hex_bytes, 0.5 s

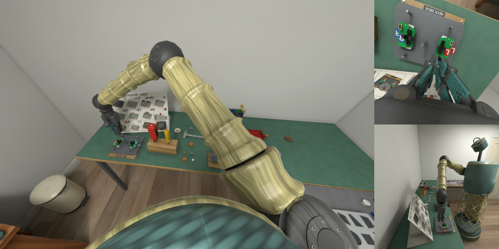R -460 611 573, 1 100 0, -99 1 12, 8. Base. Head -24 44. Camera 725, 0 69 72, 100 0 0

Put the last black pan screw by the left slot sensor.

80A82695E800800800FFF800800800800800
